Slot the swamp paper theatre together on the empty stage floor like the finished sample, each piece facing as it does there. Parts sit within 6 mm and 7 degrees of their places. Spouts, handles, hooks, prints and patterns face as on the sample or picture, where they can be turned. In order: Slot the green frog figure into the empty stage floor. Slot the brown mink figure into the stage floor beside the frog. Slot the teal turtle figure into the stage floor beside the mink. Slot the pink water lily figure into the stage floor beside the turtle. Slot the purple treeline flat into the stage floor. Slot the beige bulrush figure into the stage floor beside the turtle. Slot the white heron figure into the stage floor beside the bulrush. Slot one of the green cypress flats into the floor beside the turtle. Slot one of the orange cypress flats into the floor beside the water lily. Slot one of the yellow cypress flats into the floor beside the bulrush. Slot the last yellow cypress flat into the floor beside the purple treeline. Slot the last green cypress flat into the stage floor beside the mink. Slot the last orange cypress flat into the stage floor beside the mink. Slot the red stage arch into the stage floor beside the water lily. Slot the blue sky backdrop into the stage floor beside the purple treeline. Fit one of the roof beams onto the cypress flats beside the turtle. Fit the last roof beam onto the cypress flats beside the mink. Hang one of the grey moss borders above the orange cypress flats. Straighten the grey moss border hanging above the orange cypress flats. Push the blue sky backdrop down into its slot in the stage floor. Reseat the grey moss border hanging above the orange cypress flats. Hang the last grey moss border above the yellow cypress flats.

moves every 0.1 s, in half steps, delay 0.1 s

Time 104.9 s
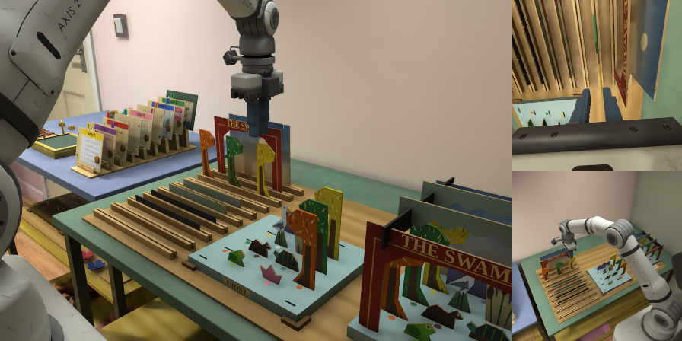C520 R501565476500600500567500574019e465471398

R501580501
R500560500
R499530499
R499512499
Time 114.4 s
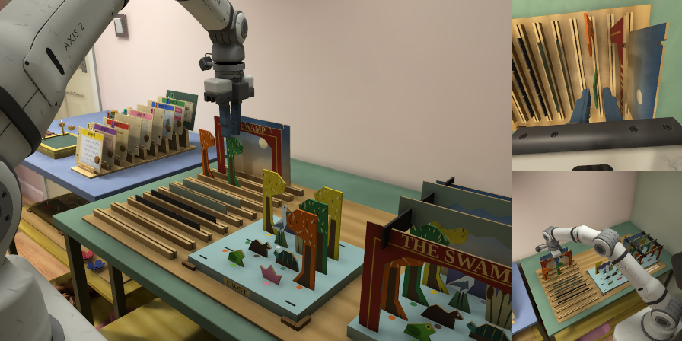C520 R484571493500600500567500574019e458480408

R500560500
R500532500
R500510500
hold
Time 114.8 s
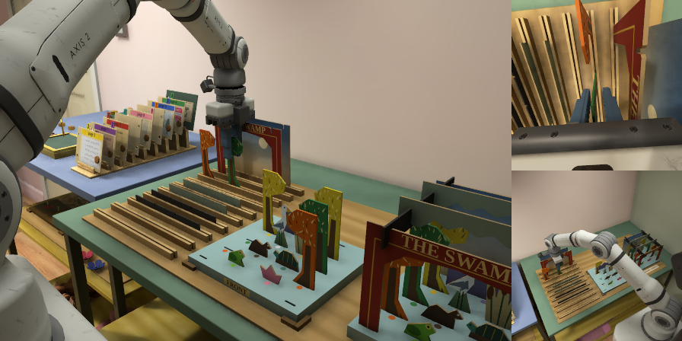C520 R484582493500600500567500574019e459485411

R500498500500500500481
hold
hold
R499500499
hold
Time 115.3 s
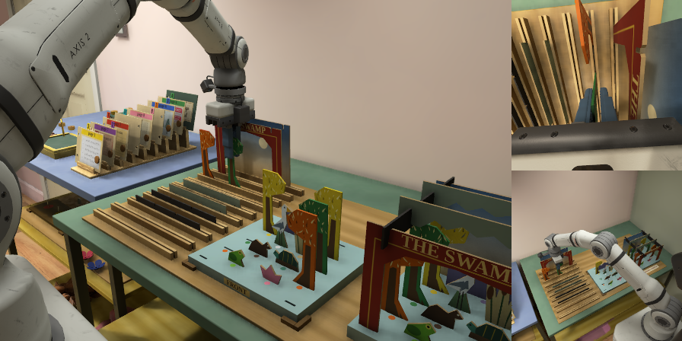C520 R484581493500600500567500574005e459485411

hold
hold
hold
R500482500
R500462497
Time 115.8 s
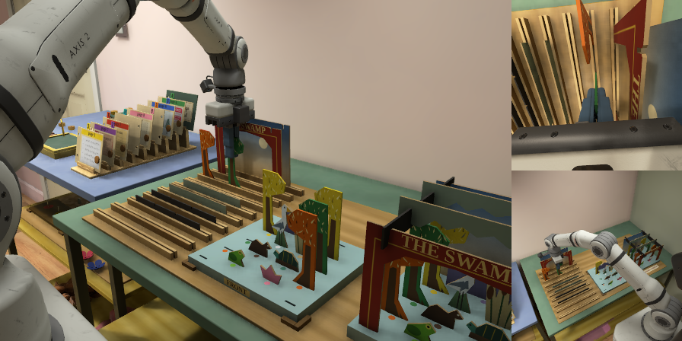C520 R484581492500600500567500574003e459485411

R503442484
R506438463
R513456426
R518480393
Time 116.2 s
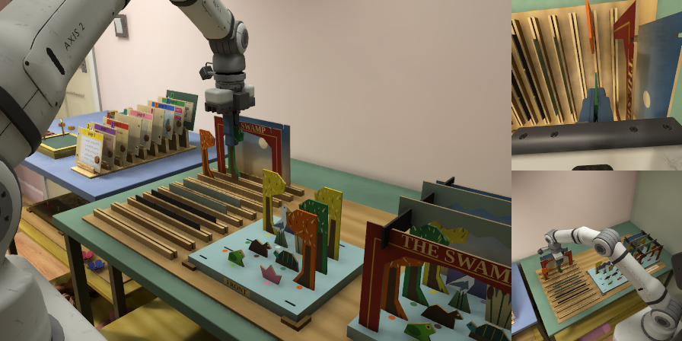C520 R485572489500600500567500574003e458478407

R523500370
R524504363
R524506360
R523506357
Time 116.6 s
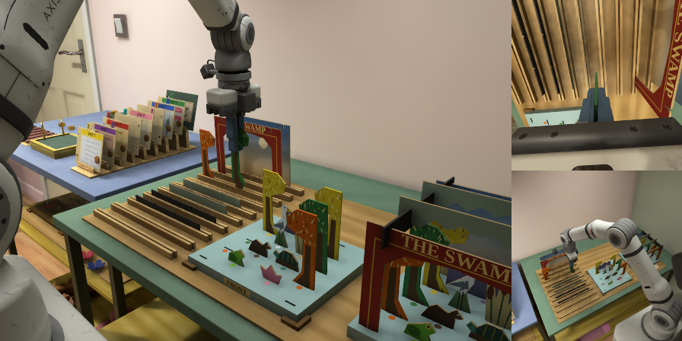C520 R489570466500600501567500574003e459463392

R523506357
R524506363
R521506381
R516508404
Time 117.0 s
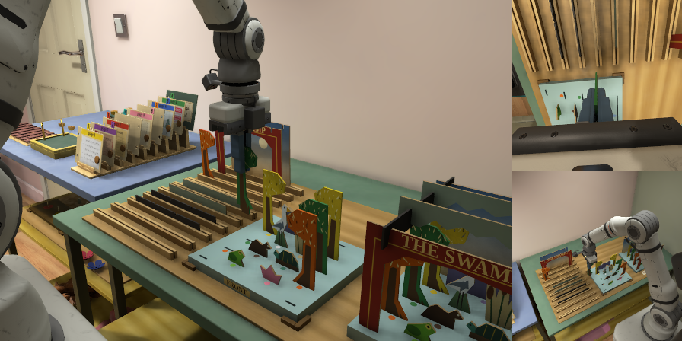C520 R493571437499600501567500574003e459452375

R511514443
R504518474
R501516493
R501508499
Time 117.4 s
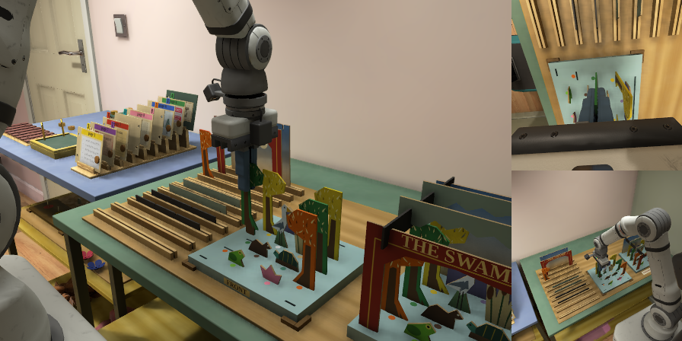C520 R495574424499600500567500574003e459449369

R501502499
R500502500
hold
hold
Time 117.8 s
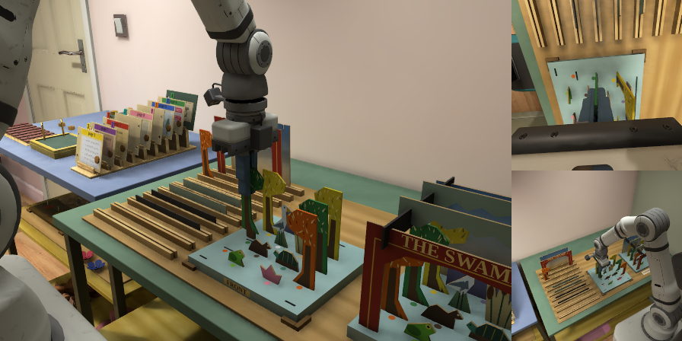C520 R495575423499600500567500574003e460449369

R500500500
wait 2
R500500500
R500504500
R500506500
R499508499
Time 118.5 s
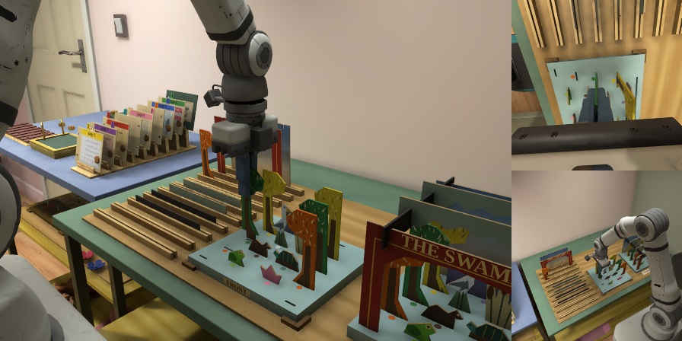C520 R495576424499600500567500574003e460449370

R499510499
R500510500
R500510500
R500510500
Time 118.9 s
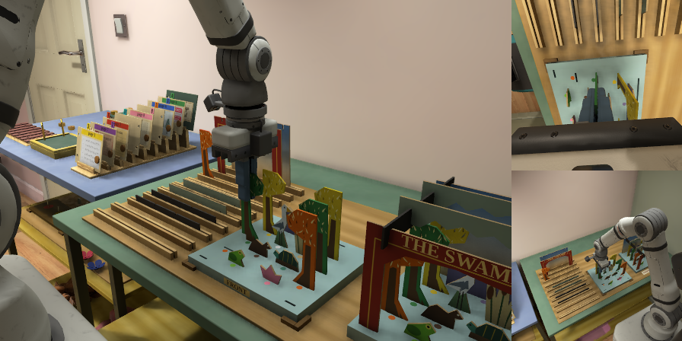C520 R495578424499600500567500574003e461450371

R500510500
R500510500
R500506500
hold
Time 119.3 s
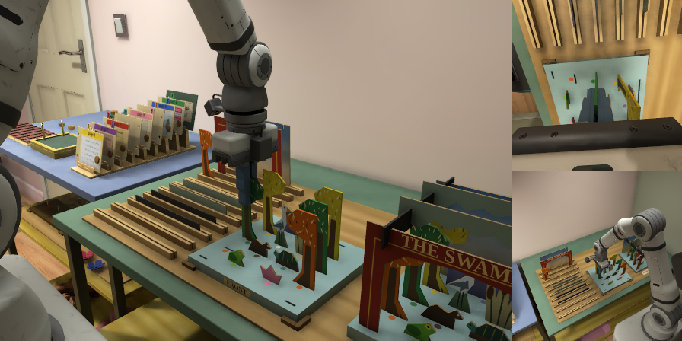C520 R495580424499600500567500574003e462451372

R500500500
hold
hold
R500500500500500500513
hold
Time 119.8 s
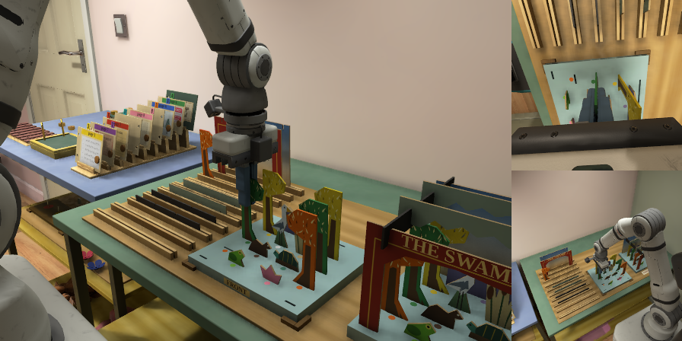C520 R495580423499600500567500574003e462451372

hold
hold
hold
hold
